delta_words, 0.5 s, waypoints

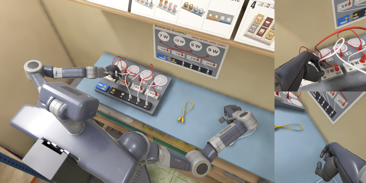R 398 1129 530, 0 100 0, -2 0 100, 6, tips 18 32 107, 18 62 108, 6 44 74, -10 40 66, -22 39 60. L -227 1104 843, 32 95 -3, -35 9 -93, 3, tips 14 -36 124, 25 -56 126, 6 -54 125, -10 -43 56, -22 -42 51. Base. Camera 1202, -8 83 55, 100 9 0

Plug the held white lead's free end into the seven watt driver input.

R left 1 away 2 close 1t500500500i500500500m499500500r499500500l500500500 L left 2 down 2 away 1 tipaway 1 tipleft 1 close 3t502489497i498509497m500503498r500501500l501501501 B500500500
